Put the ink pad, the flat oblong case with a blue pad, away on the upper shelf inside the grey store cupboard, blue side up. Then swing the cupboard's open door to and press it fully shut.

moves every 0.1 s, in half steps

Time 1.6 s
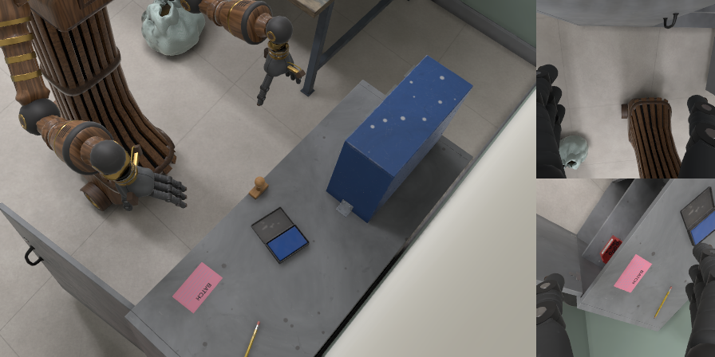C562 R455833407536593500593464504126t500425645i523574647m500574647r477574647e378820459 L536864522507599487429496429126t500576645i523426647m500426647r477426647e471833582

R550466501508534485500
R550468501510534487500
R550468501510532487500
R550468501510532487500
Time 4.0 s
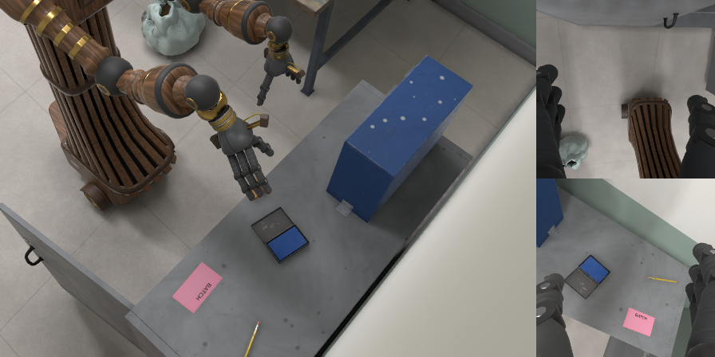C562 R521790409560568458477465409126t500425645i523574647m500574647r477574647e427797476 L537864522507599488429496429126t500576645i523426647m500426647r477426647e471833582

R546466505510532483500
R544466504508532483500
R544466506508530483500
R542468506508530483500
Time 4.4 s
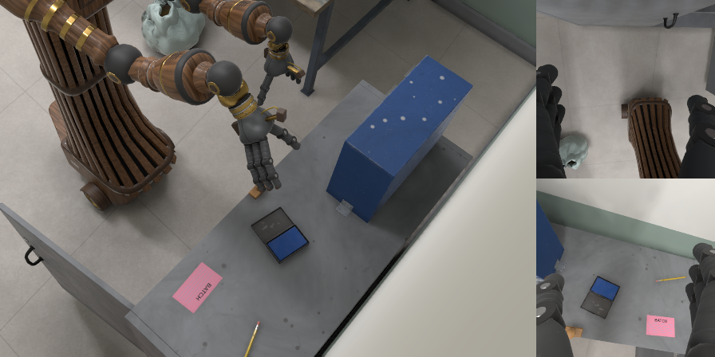C562 R531783410557564449452476416126t500425645i523574647m500574647r477574647e434789479 L537864522507599488429496429126t500576645i523426647m500426647r477426647e471833582

R542468506508530483500
R535472507506526487500
R525478506506520489500
R514486504503512492500
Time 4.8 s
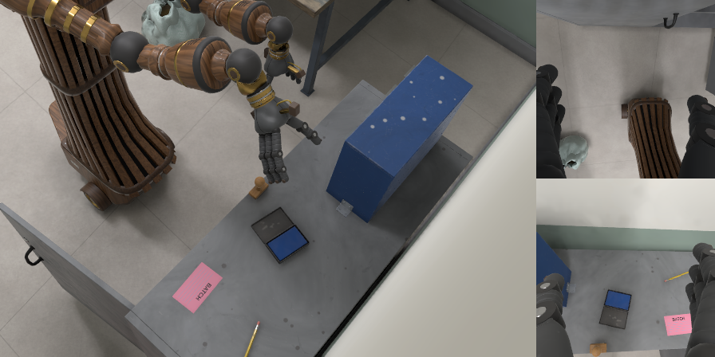C562 R538778411554562442436485425126t500425645i523574647m500574647r477574647e439780481 L537864522507599487429496429126t500576645i523426647m500426647r477426647e471833582

hold
hold
hold
hold
R500500500
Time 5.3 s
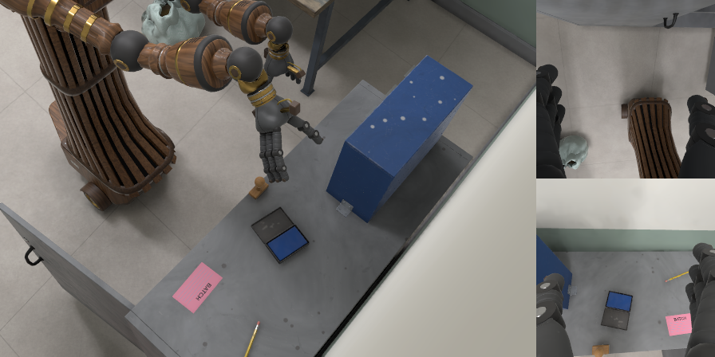C562 R538777411553561442435486425126t500425645i523574647m500574647r477574647e439779482 L536864522507599488429496429126t500576645i523426647m500426647r477426647e471833582

R500504500 L500504500
R500510500e500510500 L498510500e500510498
R500518500e500520500 L498518502e500520498
R500524500e500526500 L500524502e502528500
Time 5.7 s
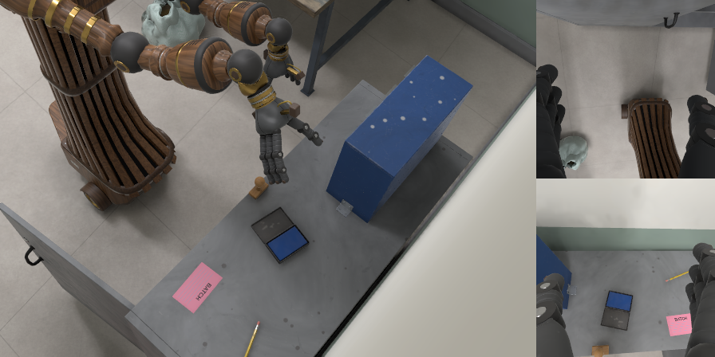C562 R538780411553561442435486425126t500425645i523574647m500574647r477574647e439781482 L536867522507599488429496429126t500576645i523426647m500426647r477426647e471835582

R500528500e500532500 L500530500e502532498
R500536502e500538500 L500536500e500538498
R498542502e500544500 L500542500e500540500
R498548500e498546502 L500548500e500540500
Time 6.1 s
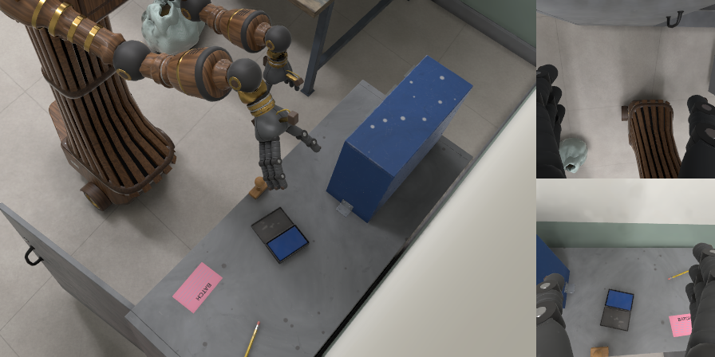C562 R538788411553561442435486425126t500425645i523574647m500574647r477574647e439789482 L537875522507599488429496429126t500576645i523426647m500426647r477426647e471843582

R500548500e498546502 L498550500e498540500
R500542500e500542500 L498542500e500540500
R500540502e500542500 L500540500e500540500
R500540500e500540500 L500540502e502540500
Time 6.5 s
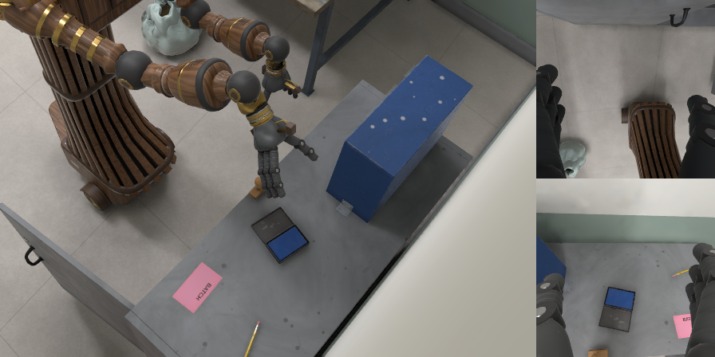C562 R538798411553561442435486425126t500425645i523574647m500574647r477574647e439799482 L536885522507599488429496429126t500576645i523426647m500426647r477426647e470852582

R500538500e500538500 L500538502e502540500
R498536500e500540500 L500536500e502540498
R498540502e500542500 L500540500e500540498
R500540500e500540500 L498540500e500540498
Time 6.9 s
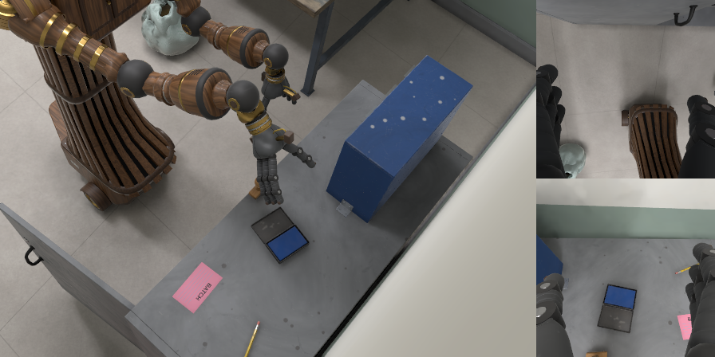C562 R538807411553561442435486425126t500425645i523574647m500574647r477574647e439808482 L537894522507599488429496429126t500576645i523426647m500426647r477426647e470861583

R500536500e500538500 L498536500e500540498
R498538500e500540500 L500538500e502540500
R498540502e500542500 L500540502e502540500
R500538502e500540500 L500540502e502540500
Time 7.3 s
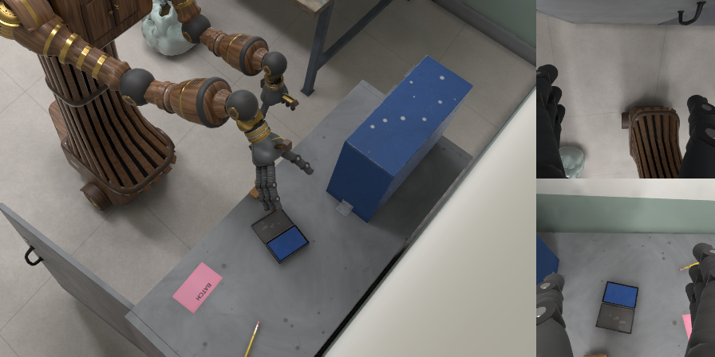C562 R538816411553561442435486425126t500425645i523574647m500574647r477574647e439817482 L536903522506599488429496429126t500576645i523426647m500426647r477426647e470870583

R500536500e500538500 L500538500e502540498
R500540500e500540500 L500540500e500540498
R500542500e500542500 L500540500e500540500
R500540500e500540500 L498540500e500540500
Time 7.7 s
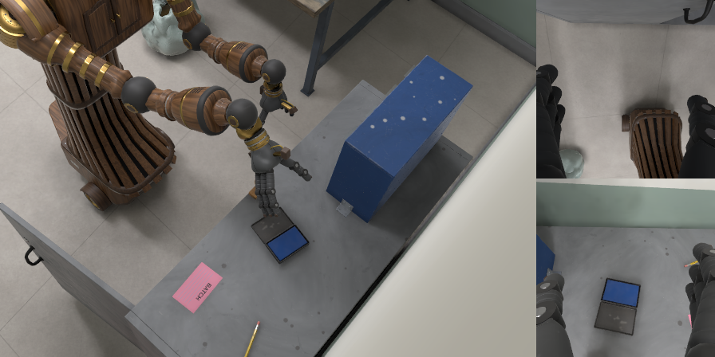C562 R538825411553561442435486425126t500425645i523574647m500574647r477574647e439825482 L537912522507599488429496429126t500576645i523426647m500426647r477426647e470879583

R498536500e500540500 L498538500e500540498
R498540502e500542500 L500540502e500540500
R500540502e500542500 L500540502e502540500
R500538500e500538500 L500538500e502540498
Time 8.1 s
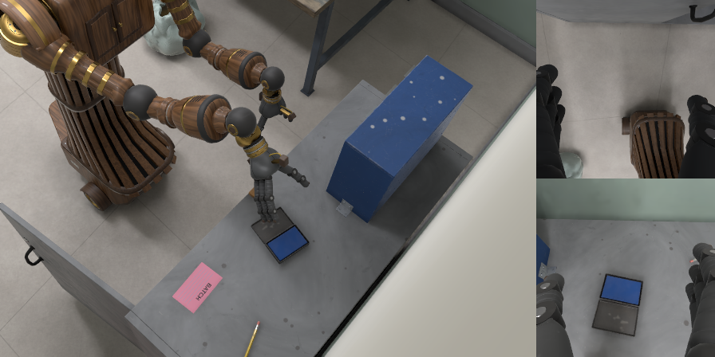C562 R538834411553561442435486425126t500425645i523574647m500574647r477574647e439834482 L536921522507599488429496429126t500576645i523426647m500426647r477426647e470888583

R500538500e500540500 L500538500e500540498
R498538500e500540500 L500538500e502540498
R500538500e500540500 L498540500e500540498
R500538500e500540500 L500538500e500540498
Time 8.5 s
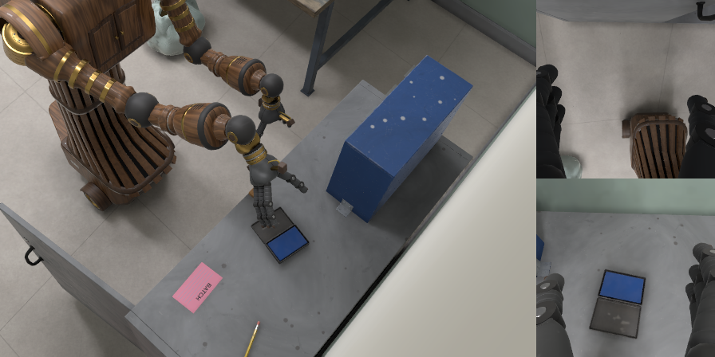C562 R538842411553561442435486425126t500425645i523574647m500574647r477574647e439843482 L536929522507599488429496429126t500576645i523426647m500426647r477426647e470896582

R500540502e500542500 L500538502e502540500
R498542502e500542500 L500540502e500540500
R500540500e500540500 L498540500e500540500
R500538500e500538500 L498540500e500540498
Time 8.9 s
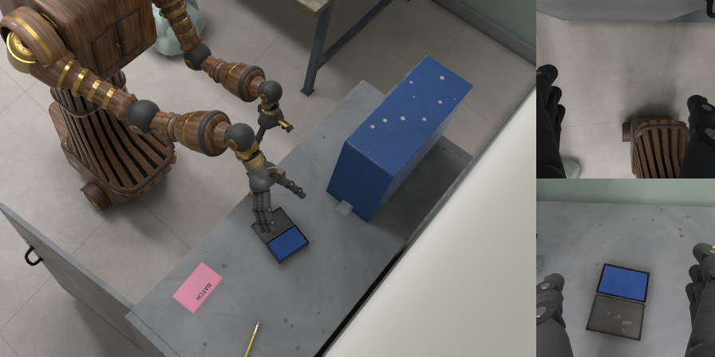C562 R538851411553561442435486425126t500425645i523574647m500574647r477574647e439852482 L536938522507599488429496429126t500576645i523426647m500426647r477426647e470905583

R498538500e500540500 L500540500e502540498
R498538500e500540500 L500540500e502540498
R500538500e500540500 L500538500e502540498
R500538500e500540500 L500536500e502540498
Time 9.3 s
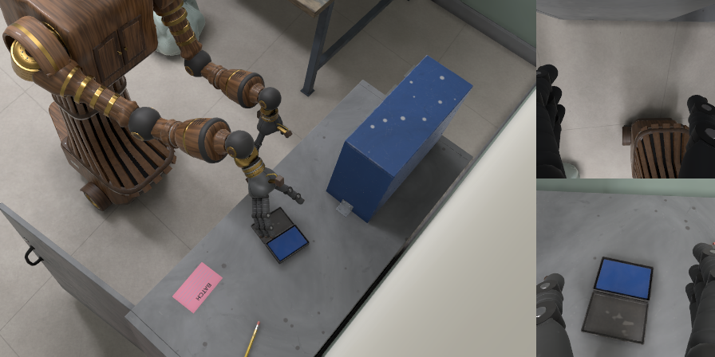C562 R538860411553561442435486425126t500425645i523574647m500574647r477574647e439861482 L536947522506599488429496429126t500576645i523426647m500426647r477426647e470914582

R500534502e500538500 L500534500e502540498
R500526502e502532498 L500528502e504538499
R500520500e502524498 L500520502e502528498
R498514500e500516500 L500512500e502514498
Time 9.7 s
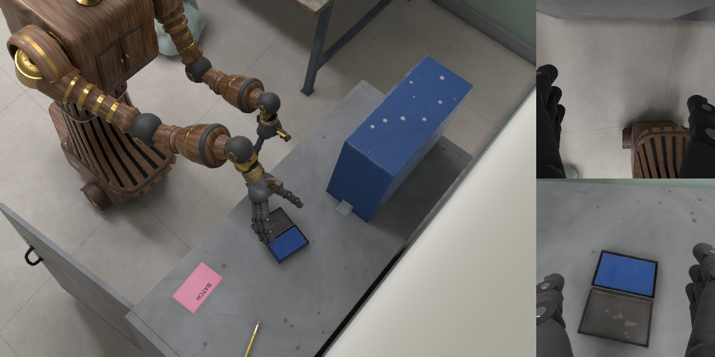C562 R538866411553561442435486425126t500425645i523574647m500574647r477574647e439868482 L536953522506599488429496429126t500576645i523426647m500426647r477426647e471922582

R498506500 L500506500e500504498
L498502500
hold
hold
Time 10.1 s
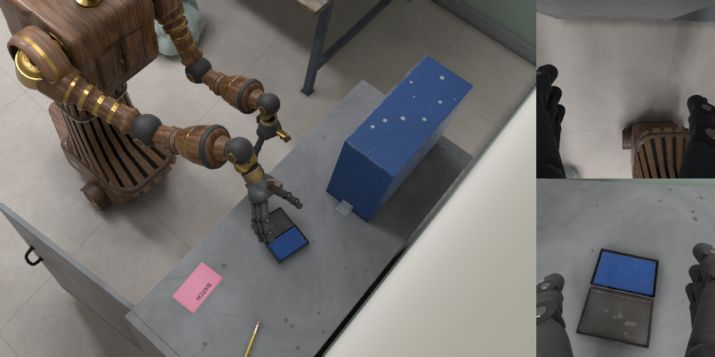C562 R538867411553561442435486425126t500425645i523574647m500574647r477574647e439869482 L536954522507599488429496429126t500576645i523426647m500426647r477426647e471923582

R507520493
R514538484
R519550479500502500500
R519552479
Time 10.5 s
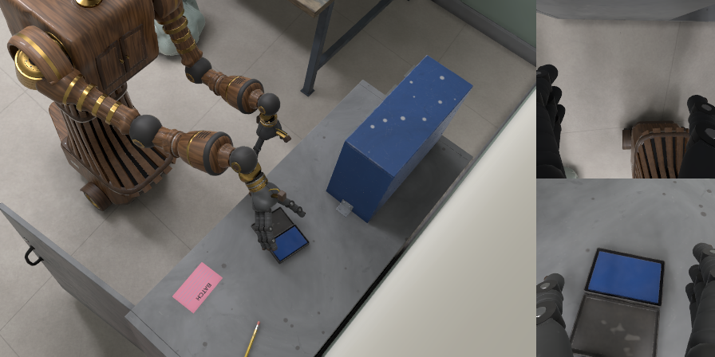C562 R541876407553562442435486426126t500425645i523574647m500574647r477574647e439867480 L536954522507599488429496429126t500576645i523426647m500426647r477426647e471923582

R512546488
R505540495
R500536500
R500532500
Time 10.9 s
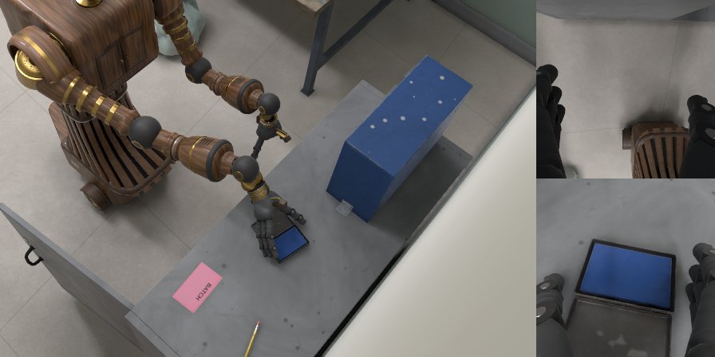C562 R543885406553562442435486426126t500425645i523574647m500574647r477574647e438868479 L536954522507599488429496429126t500576645i523426647m500426647r477426647e471923582

R500518500
hold
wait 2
Rt500508500i500492500m500492500r500492500
Rt500512500i500488500m500488500r500488500
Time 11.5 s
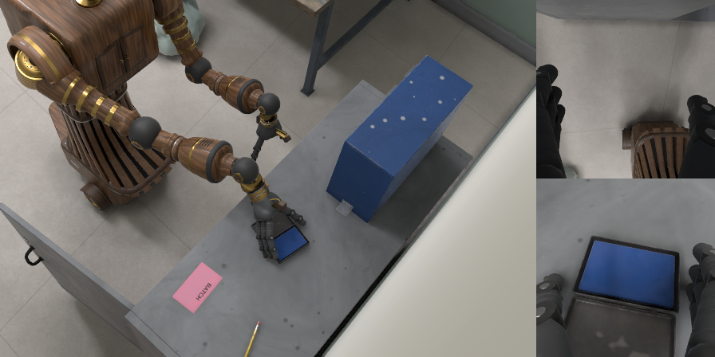C562 R543886406553561442434486426126t500425645i523572647m500572647r477572647e438869479 L536954522507599487429496429126t500576645i523426647m500426647r477426647e471923582

Rt500512500i500489500m500489500r500489500
Rt500511500i500490499m500490499r500490499
Rt500509500i500496500m500496500r500496500 L500500500
Rt500508500i500496500m500496500r500496500
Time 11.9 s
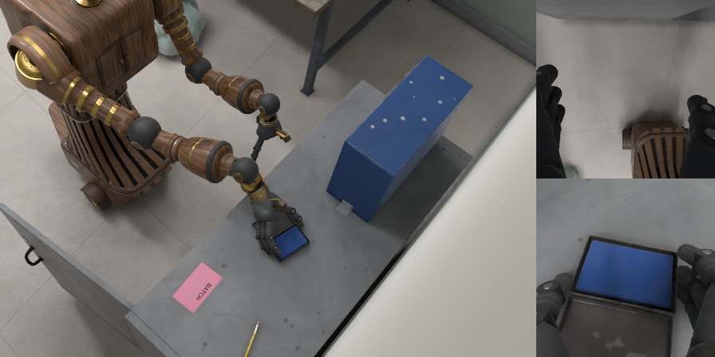C562 R543886406553561442435486426105t500436645i523558647m500558647r477560646e438869479 L536954522507599487429496429126t500576645i523426647m500426647r477426647e471923582

Rt500502502
Rt500512503i500493501m500493501r500490501
Rt500523503i500488501m500488501r500483502
Rt500525503i500488501m500488501r500482502
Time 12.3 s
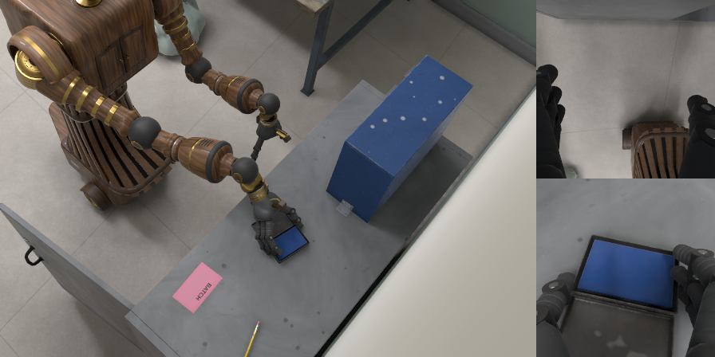C562 R543886406553561442435486426096t500439646i523553648m500553648r477561646e438869479 L536954522507599487429496429126t500576645i523426647m500426647r477426647e471923582

Rt500525501i500488500m500488500r500478501
Rt500519500r500478501
R498492500t500512499i500498499m500498499r500479501
R496472501t500506500i500503500m500503500r500481502
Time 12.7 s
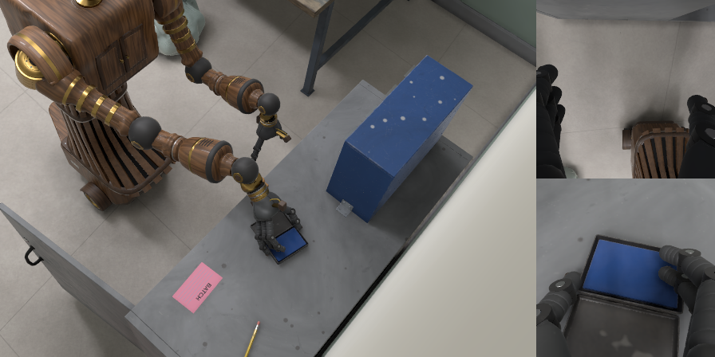C562 R542886406553562442435486426080t500444646i523542647m500542647r477565645e438869479 L536954522507599488429496429126t500576645i523426647m500426647r477426647e471923582

R495454503t500503500i500506500m500506500r500482502
R497448504t500501500i500507500m500507500r500484502
R498460502t500501500i500506499r500485502
R498480502t500501500m500504499r500487502
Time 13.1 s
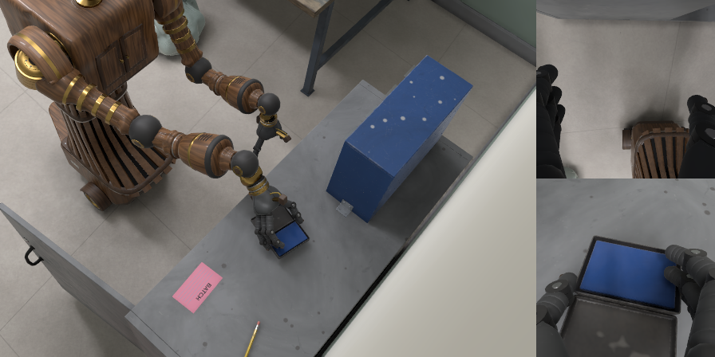C562 R542876406553561442435486426092t500439645i523549647m500549647r477562646e439866479 L536954522507599487429496429126t500576645i523426647m500426647r477426647e471923582

Rt500502500i500503499m500503499r500489501
Rt500502500i500502500
Ri500502500m500502500r500491501
hold
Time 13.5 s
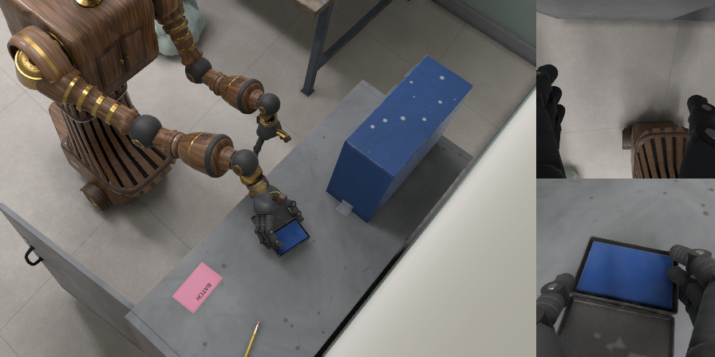C562 R542876406553561442435486426098t500436644i523552647m500552647r477560646e439866479 L536954522507599488429496429126t500576645i523426647m500426647r477426647e471923582

Rt500503501r500493501
Rm500501500
Ri500501500
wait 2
R481488493500498500500
R461480488500494500500
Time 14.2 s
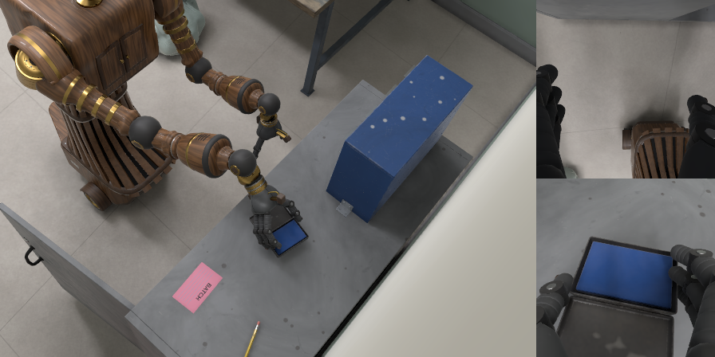C562 R539874406554561442435485425099t500436644i523553647m500553647r477560646e438868479 L537954522506599487429496429126t500576645i523426647m500426647r477426647e471923582

R437480487500490500500
R423482491500486500500
R414488506500486500500
R410494521500486500500
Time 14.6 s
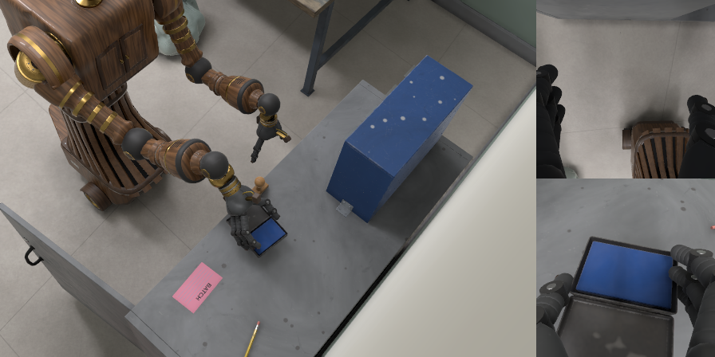C562 R522872405559561448443486419099t500436644i523553647m500553647r477560646e431882477 L536954522507599488429496429126t500576645i523426647m500426647r477426647e471923582

R408502535500486500500
R411506544502486500500
R412508548502486502500
R414510552500488502500
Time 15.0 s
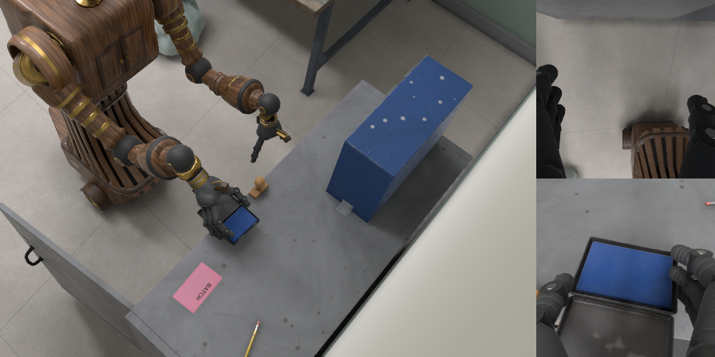C562 R503873415564561454452485414099t500436644i523553647m500553647r477560646e422897480 L536954522506599488429496429126t500576645i523426647m500426647r477426647e471923582

R415512555500490500500
R415514555502492500500
R417516555502494502500
R424520554502496502500
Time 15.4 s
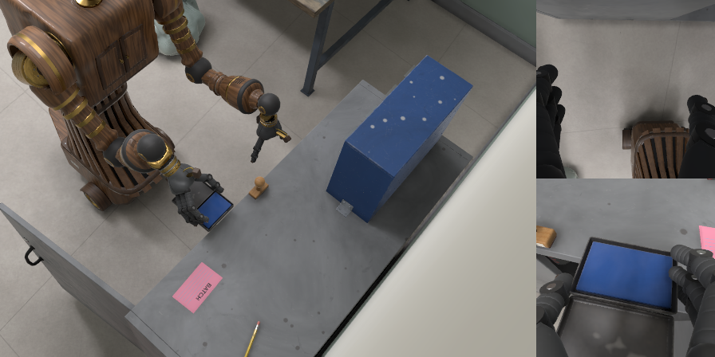C562 R484876427567561457457485411099t500436644i523553647m500553647r477560646e412909486 L536954522507599488429496429126t500576645i523426647m500426647r477426647e471923582

R437518544502496500500
R455514532
R475508519
hold
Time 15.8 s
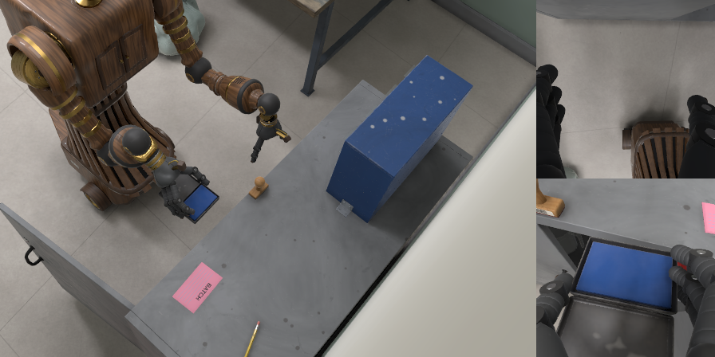C562 R476879432568561459458486410099t500436644i523553647m500553647r477560646e405916490 L536954522507599488429496429126t500576645i523426647m500426647r477426647e471923582

R500500502
hold
hold
hold
L500500500
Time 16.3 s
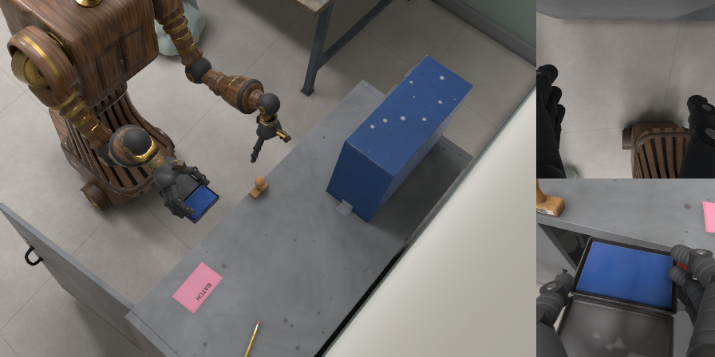C562 R476879433567561459458486410099t500436644i523553647m500553647r477560646e405916490 L536954522507599488429496429126t500576645i523426647m500426647r477426647e471923582

R500506500e501508496 L500508500e502508498
R498518500e501520496 L500518500e502520498
R498530500e500530498 L500528502e502530500
R500536500e500538500 L500538500e500536500
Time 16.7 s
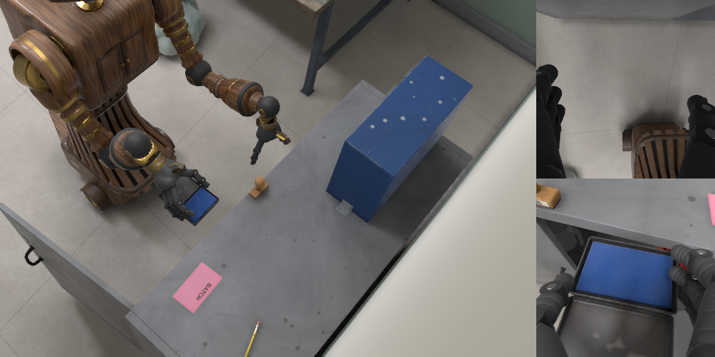C562 R476884432567561459458486410099t500436644i523553647m500553647r477560646e405920490 L536959522507599488429496429126t500576645i523426647m500426647r477426647e471927582

R500546500e497544504 L500548500e498542500
R500552500e495548505 L500552500e498544500
R500548500e495546503 L500548502e500542500
R500540502e500540500 L498540502e500540500
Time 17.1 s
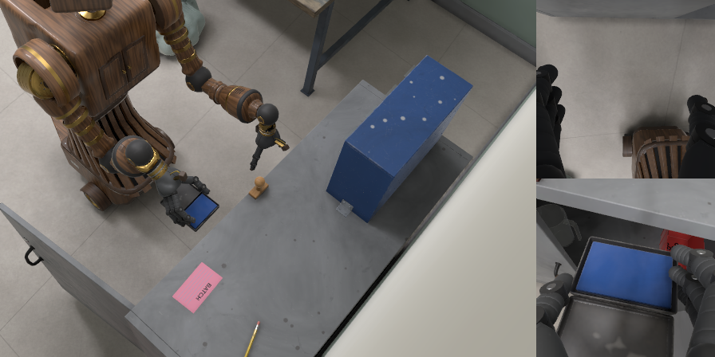C562 R476895432567561459458486410099t500436644i523553647m500553647r477560646e404930491 L536970522506599488429496429126t500576645i523426647m500426647r477426647e470936583

R498538502e500540498 L500536500500500500500e500540498
R498538500e500540498 L500538500e502540498
R500540500e500540500 L500542500e500540500
R500538500e502538500 L500540500e500540500
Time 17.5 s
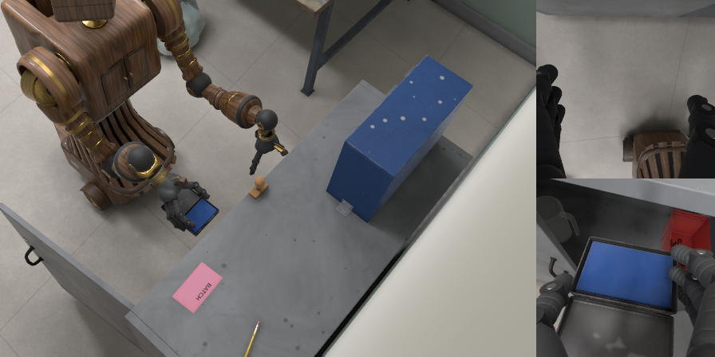C562 R476904432567561459458486410099t500436644i523553647m500553647r477560646e404938491 L536979522506599488429496429126t500576645i523426647m500426647r477426647e470945582

R500540502e500540500 L500538500e500540500
R500538500e502540498 L500536500e500540500
R500538500e502540498 L498538500e500540500
R500538500e500540498 L500538500e500540500
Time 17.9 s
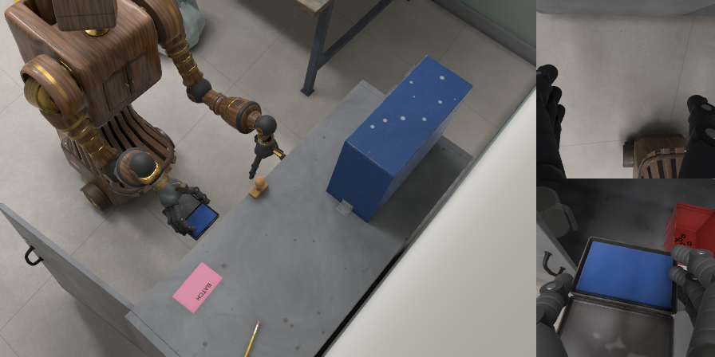C562 R476912432567561459458486410099t500436644i523553647m500553647r477560646e405947491 L536988522506599488429496429126t500576645i523426647m500426647r477426647e470954582

R498538502e500540498 L500538500e500540500
R498538502e500540500 L500540500e500540500
R500538500e500540500 L500540500e500540500
R500538500e500540500 L500538502e500540500
